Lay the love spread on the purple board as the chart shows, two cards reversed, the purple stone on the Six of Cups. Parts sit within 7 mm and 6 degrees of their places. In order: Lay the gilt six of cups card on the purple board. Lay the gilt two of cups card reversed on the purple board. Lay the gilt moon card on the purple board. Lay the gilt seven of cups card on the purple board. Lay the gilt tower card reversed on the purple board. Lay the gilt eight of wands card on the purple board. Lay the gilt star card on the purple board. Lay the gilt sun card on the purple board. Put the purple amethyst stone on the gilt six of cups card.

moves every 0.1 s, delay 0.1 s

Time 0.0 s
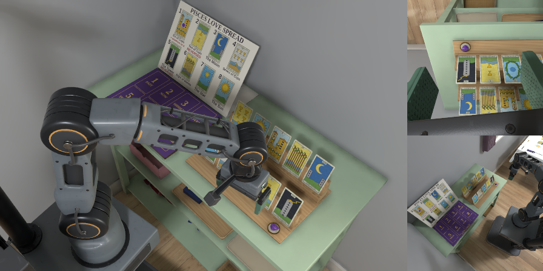C550 R526703373500600500419500559094e444630367

hold
B500500502
B498500509
B496500519
B495500529
B494500538
R500500501 B492500546
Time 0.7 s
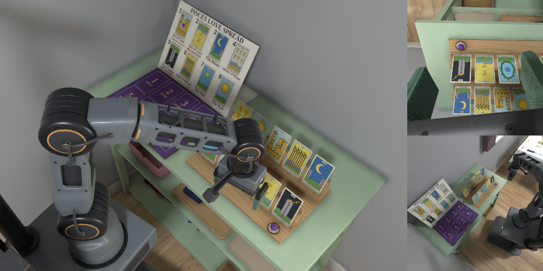C550 R524703378500600500416500554094e442630367

B490499554
B488499560
R500500501 B487499567
B486499572
B486499576
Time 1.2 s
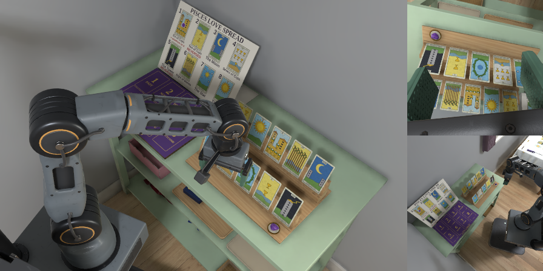C550 R513703394500600500406500535094e436630365

B485499581
B485499584
B484499584
B484499584
B484499584
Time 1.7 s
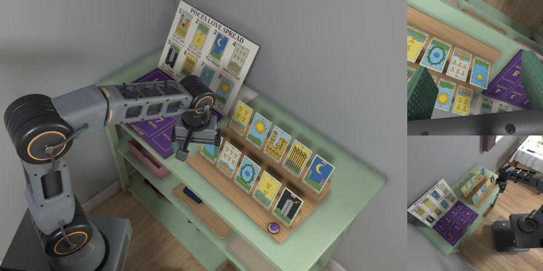C550 R494703412500600500400500505094e428630361

B485499582
B486499579
B486499576
B486499572
B488499564
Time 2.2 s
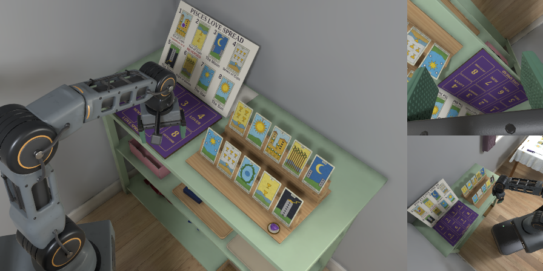C550 R471703422500600500403500476094e422630355

B489499557
B491499550
B492499542
B494499533
R501500500 B495499525
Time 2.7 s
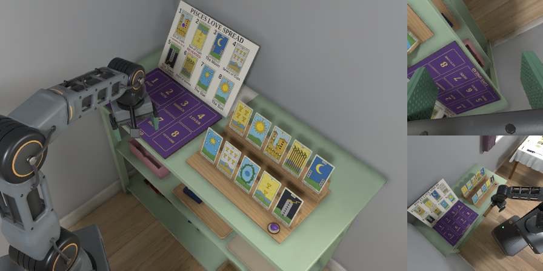C550 R454703425500600500409500458094e420630351

B497499515
R501500500 B500500507
B509500510
B523500523
R498501502 B538501540
